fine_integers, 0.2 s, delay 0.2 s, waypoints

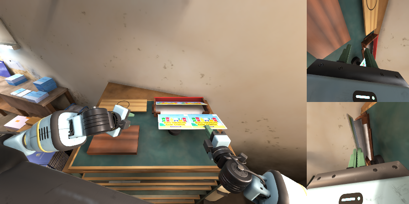R 509 -132 975, 95 25 -19, -18 -5 -98, 1. L 449 221 997, 69 -9 -72, 69 -22 69, 41. Base. Head 15 41. Camera 130 21 1422, 73 19 -66, 26 -97 0
50851,-13163,97527,-14742,11380,-9363,132,44881,22131,99711,19807,15279,7151,4100,0,0,0,2585,7200

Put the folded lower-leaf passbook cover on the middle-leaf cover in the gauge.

60173,-10366,98100,-14415,11109,-9591,42,48144,26322,99282,16719,15990,9615,6313,-25,-31,3,2582,7200
